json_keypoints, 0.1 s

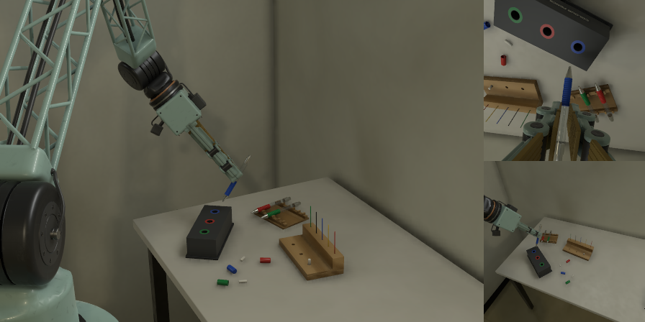R 655 -609 160, -33 -53 -79, 93 -34 -16, 11. Base. Camera -929 69 895, 84 -38 -38, -42 -91 -3
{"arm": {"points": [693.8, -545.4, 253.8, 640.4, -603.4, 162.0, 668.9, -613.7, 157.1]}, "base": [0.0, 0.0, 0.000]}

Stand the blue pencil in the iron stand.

{"arm": {"points": [710.0, -510.9, 248.1, 652.8, -581.3, 168.9, 670.7, -589.8, 166.1]}, "base": [0.0, 0.1, 0.000]}
